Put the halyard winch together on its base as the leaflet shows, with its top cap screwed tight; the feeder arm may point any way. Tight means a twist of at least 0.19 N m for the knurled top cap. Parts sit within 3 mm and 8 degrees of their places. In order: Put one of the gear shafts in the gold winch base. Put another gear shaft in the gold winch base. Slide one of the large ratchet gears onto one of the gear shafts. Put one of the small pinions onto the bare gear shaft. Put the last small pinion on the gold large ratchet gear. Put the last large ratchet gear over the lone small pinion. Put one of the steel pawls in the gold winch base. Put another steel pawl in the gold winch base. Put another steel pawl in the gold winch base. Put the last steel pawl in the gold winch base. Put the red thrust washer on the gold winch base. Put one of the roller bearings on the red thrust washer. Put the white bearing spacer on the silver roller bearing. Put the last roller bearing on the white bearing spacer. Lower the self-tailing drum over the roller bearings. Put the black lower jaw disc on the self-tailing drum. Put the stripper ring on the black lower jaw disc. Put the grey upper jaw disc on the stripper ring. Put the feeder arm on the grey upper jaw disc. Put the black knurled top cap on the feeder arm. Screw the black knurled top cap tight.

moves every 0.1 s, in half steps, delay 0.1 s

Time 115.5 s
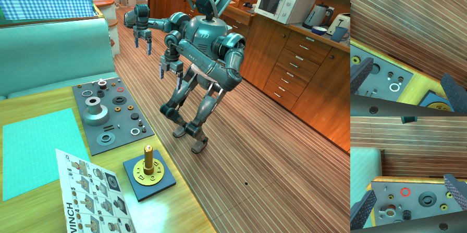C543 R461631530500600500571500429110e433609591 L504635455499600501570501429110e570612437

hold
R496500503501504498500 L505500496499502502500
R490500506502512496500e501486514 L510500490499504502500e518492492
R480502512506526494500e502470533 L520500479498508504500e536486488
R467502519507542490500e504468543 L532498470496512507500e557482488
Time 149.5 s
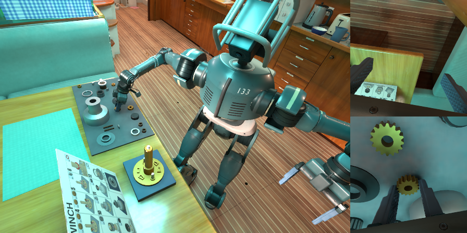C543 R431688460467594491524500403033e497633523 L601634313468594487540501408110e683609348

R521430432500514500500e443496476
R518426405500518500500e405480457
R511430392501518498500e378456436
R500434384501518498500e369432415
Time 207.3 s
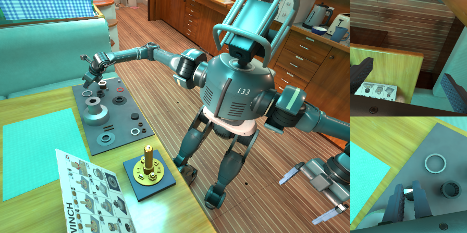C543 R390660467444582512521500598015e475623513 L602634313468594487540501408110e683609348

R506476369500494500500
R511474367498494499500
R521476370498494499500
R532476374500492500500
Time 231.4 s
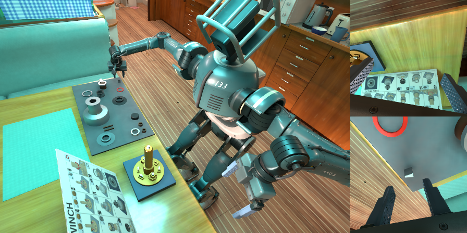C543 R419681533492594534403500478046e492618544 L552634316466594498507501400110e641609321

R498518504
R497528505500498500500
R496534507
R497530505
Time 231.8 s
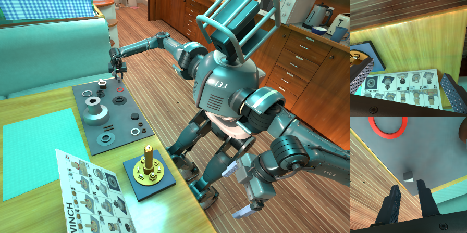C543 R419686534492594533403500477028e491617543 L552634316466594498507501400110e641609321

R499522502
R500512500
R500504500500500500472
hold
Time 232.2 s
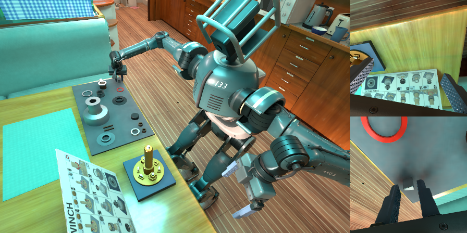C543 R419690534492594533403500477028e490617543 L552634316466594498507501400110e641609321

hold
hold
hold
hold
hold
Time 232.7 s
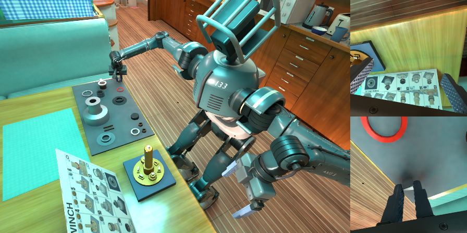C543 R419690534492594533403500477016e490617543 L552634316466594498507501400110e641609321

hold
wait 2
R503482495500498500500
R507464483500494500500
R517454448500480500500
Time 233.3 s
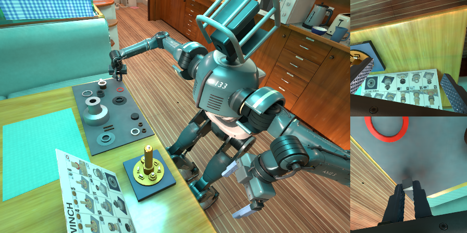C543 R419687533492594533403500476015e490617543 L552634316466594498507501400110e641609321

R525452411500466500500e511510504
R523456383500458500500e491504495
R514462369500454500500
R504470363501454498500
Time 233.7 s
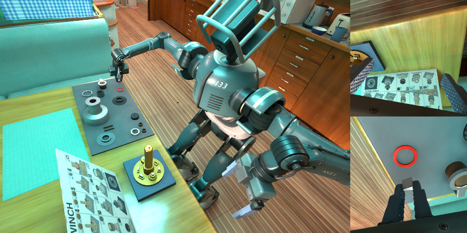C543 R424678513483594530412500452015e492618544 L552634316466594498507501400110e641609321

R494472360498454499500
R488476359498454499500
R488478359500454500500
R492478359500456500500
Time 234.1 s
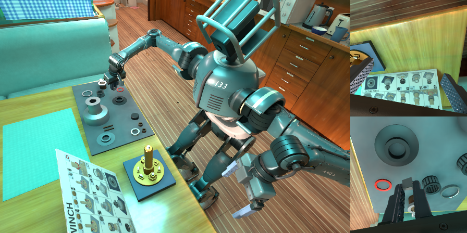C543 R422672483474594523434500425015e478612536 L552634316466594498507501400110e641609321

R498480358498454499500e433460427
R509482359497452501500e440460422
R521482361499450502500
R542484368500450500500
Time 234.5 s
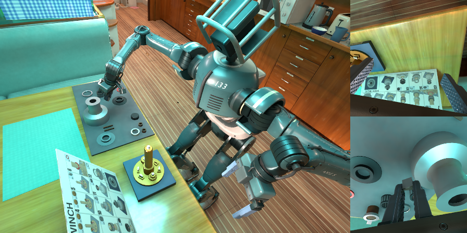C543 R423668453468594513464500407015e463603519 L552634316466594498507501400110e641609321

R560486373498448499500
R577488385498450499500e471476427
R591490395500452500500e476472423
R604492404500454500500
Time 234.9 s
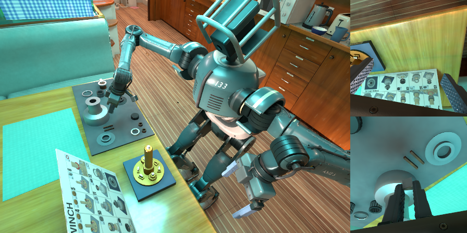C543 R438665426466594500501500400015e454598502 L552634316466594498507500400110e641609321

R611496413498454499500
R615500419498454499500
R615502419500456500500
R616504417500456500500e499486388
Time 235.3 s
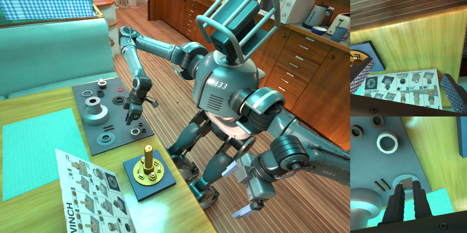C543 R462664407468594488535500406015e450594484 L552634316466594498507500400110e641609321

R613508414500456500500e508490381
R606514410498454499500e517504382
R597524402499454497500e525514384
R576538398500458500500
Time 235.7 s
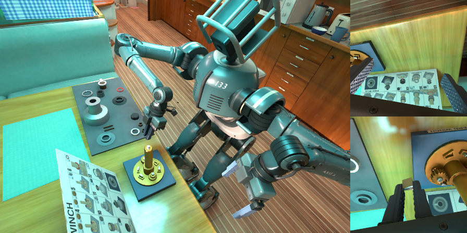C543 R486667388474594478564500424015e452593458 L552634316466594498507500400110e641609321

R552550405500464500500
R525550434498476499500
R504540463498488499500
R497522485
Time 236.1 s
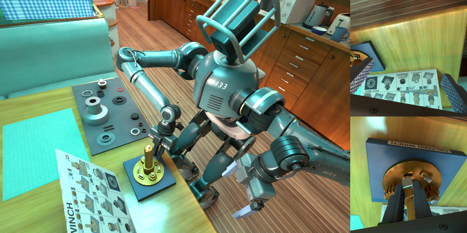C543 R496677371480594473580500440015e458600438 L552634316466594498507501400110e641609321

R497508496
hold
R497500501
hold
R496504500
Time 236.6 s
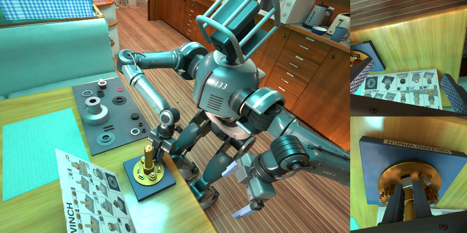C543 R496679370480594473580500441015e458602437 L552634316466594498507501400110e641609321

R494508499
R494510499
R496510500
R497510501
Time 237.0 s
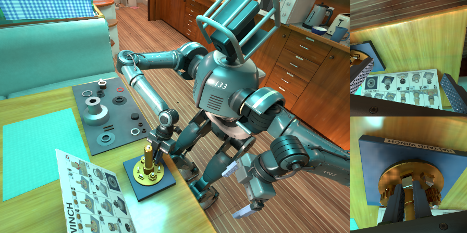C543 R495680370480594473580500441015e458602438 L552634316466594498507501400110e641609321

R500510500
R500512500
R500512500
R499512502
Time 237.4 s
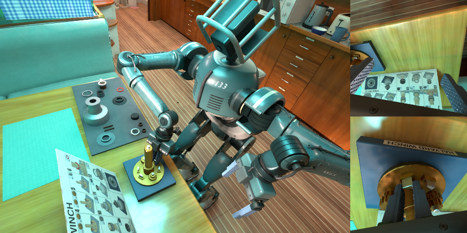C543 R495682370480594472580500441015e458604437 L552634316466594498507501400110e641609321

R499510502
R500500500500500500500
hold
hold
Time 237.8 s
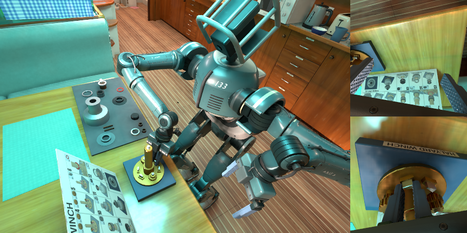C543 R495683370480594472580499441015e458605437 L552634316466594498507501400110e641609321

R499500502
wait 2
R499500502502500501514
R497500501500500500508
R499498502
R504482505
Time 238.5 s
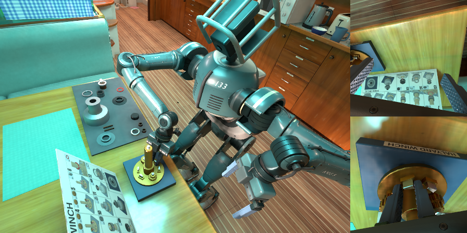C543 R494683370480594472581499441023e458605438 L552634316466594498507501400110e641609321

R506466510502502501500
R500454530503508499500
R488450551505516496540
R462458577510532490540
